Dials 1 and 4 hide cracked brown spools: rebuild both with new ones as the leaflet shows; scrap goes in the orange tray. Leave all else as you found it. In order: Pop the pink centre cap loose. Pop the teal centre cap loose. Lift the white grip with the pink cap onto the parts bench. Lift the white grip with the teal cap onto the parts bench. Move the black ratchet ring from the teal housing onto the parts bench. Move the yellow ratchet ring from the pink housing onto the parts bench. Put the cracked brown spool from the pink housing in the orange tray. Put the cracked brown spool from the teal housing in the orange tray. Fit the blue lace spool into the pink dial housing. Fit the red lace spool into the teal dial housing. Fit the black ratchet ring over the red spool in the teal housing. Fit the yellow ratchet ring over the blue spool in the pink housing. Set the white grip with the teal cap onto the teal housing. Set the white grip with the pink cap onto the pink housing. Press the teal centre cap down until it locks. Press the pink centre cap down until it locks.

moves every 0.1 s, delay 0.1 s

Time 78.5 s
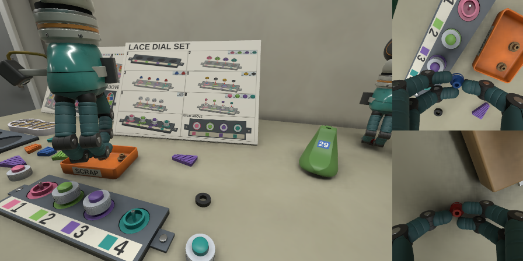C521 R613548356500600500435500424009t500484630i512514631m488506630e617472283 L458529308500600500481500598007t500514629i512485631m488495631e398472264 E485522

Rt500504497i500496497m500498498
hold
Rt500505497i500494497m500497499
Rt500505498m500498500
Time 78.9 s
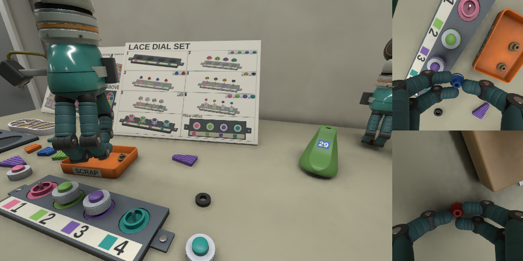C521 R613548356500600500435500424007t500485629i512514631m488503629e617472283 L458529308500600500481500598007t500514629i512485631m488495631e398472264 E485522

hold
hold
hold
R500495500
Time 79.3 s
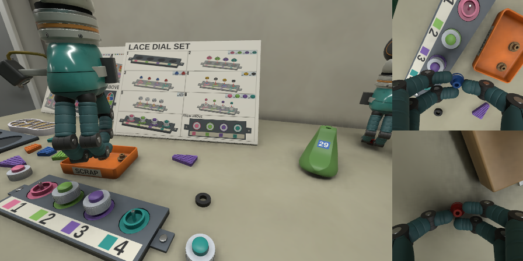C521 R613548356500600500435500424006t500485630i512514631m488502629e617472283 L458529308500600500481500598007t500514629i512485631m488495631e398472264 E485522

R500487500
R500475500e502485498
R497466499
R484463495
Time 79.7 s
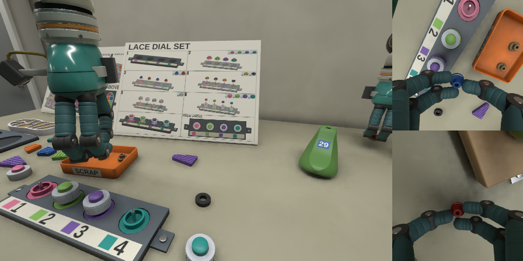C521 R613542356500600500435500424006t500485630i512514631m488502629e618469283 L458529308500600500481500598007t500514629i512485631m488495631e398472264 E485522

R470468489
R460475486500499500500
R456483484500498500500
R453487483500494501500
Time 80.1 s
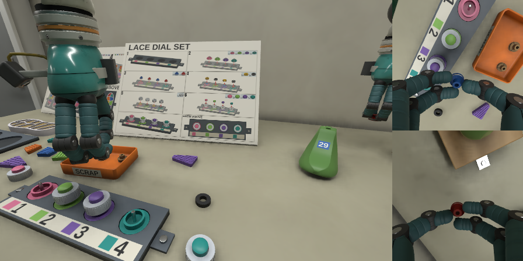C521 R601528352501600500436501423006t500485630i512514631m488502629e620462279 L458529308500600500481500598007t500514629i512485631m488495631e398472264 E485522

R453488483499490501500
R453489483499487500500
R452489483499487500500e493496508
R452490483499487501500
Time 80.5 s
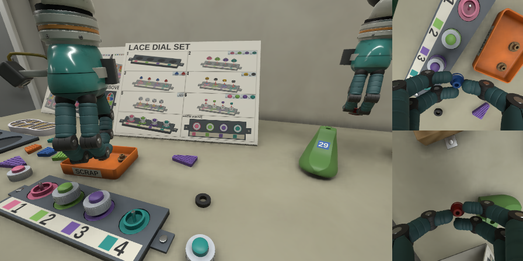C521 R581522344501600500447501415006t500485630i512514631m488502629e619460280 L458529308500600500481500598007t500514629i512485631m488495631e398472264 E485522

R452491483499487501500
R452494483500487501500
R452498483500487500500
R453504483499487500500
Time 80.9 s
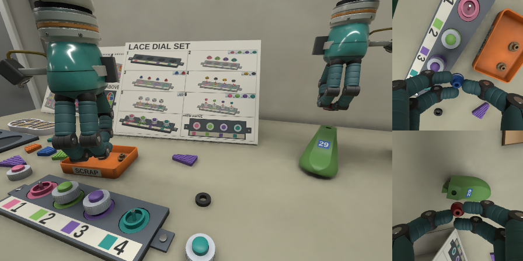C521 R559518336500600500464500407006t500485630i512514631m488502629e615460285 L458528308500600500481500598007t500514629i512485631m488495631e398472264 E485522

R452508484499487501500
R452510483500487501500e475509520 Lt500495498
R453511483500488500500e472508520
R453510483500488500500
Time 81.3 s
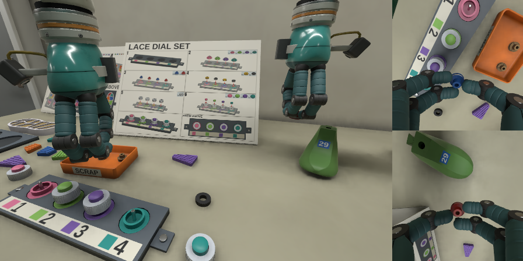C521 R538521329500600500484500401006t500485630i512514631m488502629e605464294 L458528308500600500481500598007t500514629i512485631m488495631e398472264 E485522

R453510483500487501500
R453511483500487501500
R454510484500487500500
R459509486500487500500
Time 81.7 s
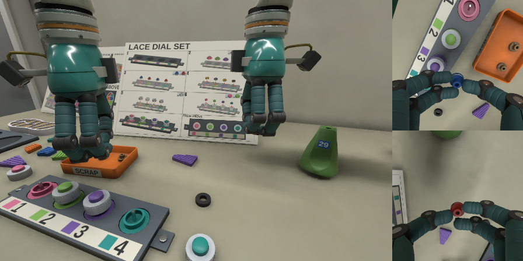C521 R517526321500600500503500400006t500485630i512514631m488502629e590470302 L458529308500600500481500598007t500514630i512485631m488495631e398472264 E485522

R468507488500488501500
R483504494500493501500
R495501498
hold
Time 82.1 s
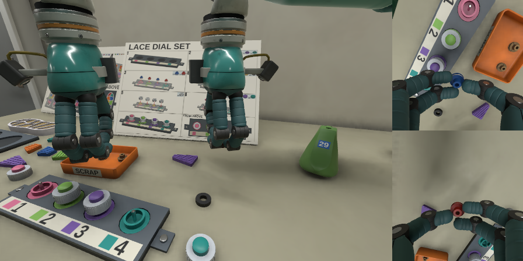C521 R504529316500600500519500402006t500485630i512514631m488502629e578473306 L458529308500600500481500598007t500514630i512485631m488495631e398472264 E485522

hold
hold
B500502498
B500505495
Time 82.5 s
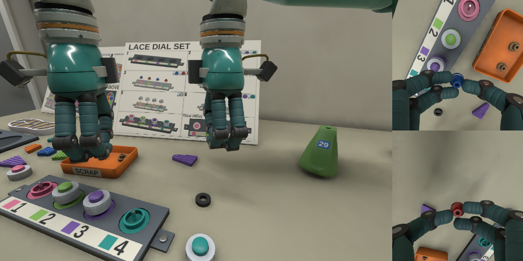C521 R504529316500600500519500402006t500485630i512514631m488502629e578473306 L458529308500600500481500598007t500514630i512485631m488495631e398472264 E485522

B499509492
B498513489
B498517486
B499521483
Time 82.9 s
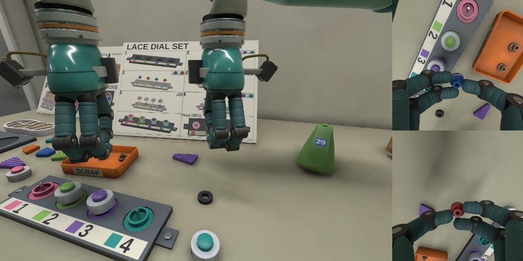C521 R504529316500600500519500402006t500485630i512514631m488502629e578473307 L458529308500600500481500598007t500514630i512485631m488495631e399472264 E485522

B499524480
B498526478
B497528476
B497531473
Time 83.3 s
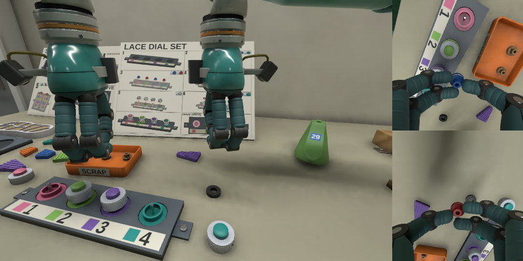C521 R504529316500600500519500402006t500485630i512514631m488502629e579473307 L458529308500600500481500598007t500514630i512485631m488495631e399472264 E485522

B498533471
R499500500500500499500 B498535470
B498537469
B497538468
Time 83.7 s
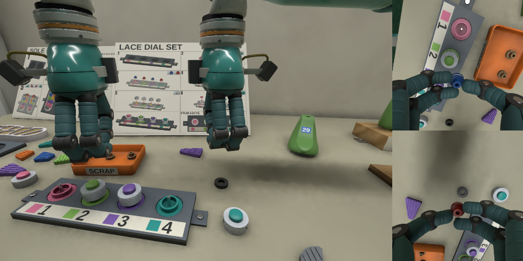C521 R504529316500600500519500402006t500485630i512514631m488502629e579473308 L458529308500600500481500598007t500514630i512485631m488495631e399472264 E485522

R500500500 B497538467
B497538467
B498538468
B498537468
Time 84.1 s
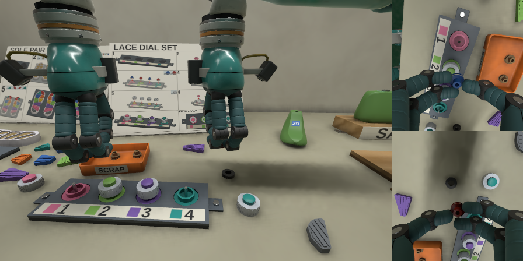C521 R504529316500600500519500402006t500485630i512514631m488502629e579473308 L458529308500600500481500598007t500514630i512485631m488495631e399472264 E485522

B498536469
B497535470
B497534471
B498532473
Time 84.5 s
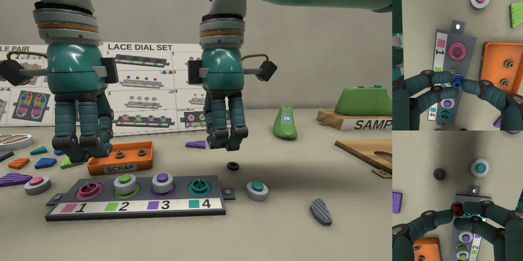C521 R504529316500600500519500402006t500485630i512514631m488502629e579473308 L458529308500600500481500598007t500514630i512485631m488495631e399472264 E485522

B498529475
B498526477
B498523480
B498521482
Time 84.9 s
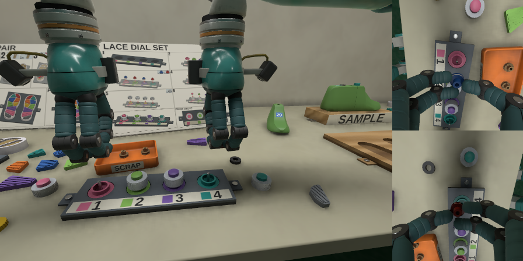C521 R504529316500600500519500402006t500485630i512514631m488502629e578473307 L458529308500600500481500598007t500514630i512485631m488495631e399472264 E485522

B499517485
B499514488
B499510492
B499506495
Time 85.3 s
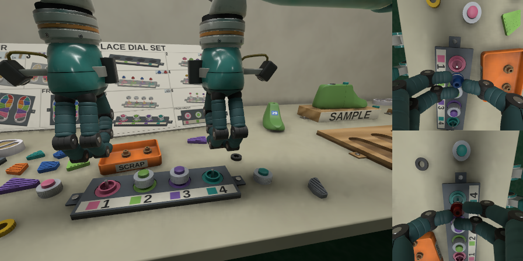C521 R504529316500600500519500402006t500485630i512514631m488502629e578473307 L458529308500600500481500598007t500514630i512485631m488495631e399472264 E485522

hold
hold
hold
R498509501500501500500 L500501500500507499500
